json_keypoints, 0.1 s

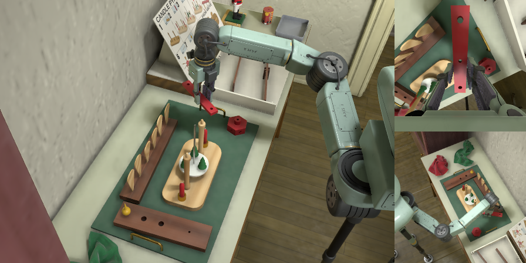R 634 -387 953, 1 1 -100, -78 -62 -1, 27. Base. Camera 590 618 1910, 4 -66 -75, -100 -9 3
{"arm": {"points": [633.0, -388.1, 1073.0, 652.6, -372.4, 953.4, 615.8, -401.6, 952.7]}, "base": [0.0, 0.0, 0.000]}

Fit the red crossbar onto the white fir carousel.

{"arm": {"points": [619.5, -353.6, 1108.5, 629.5, -346.6, 988.7, 612.0, -356.2, 988.3]}, "base": [-0.1, 0.0, 0.000]}
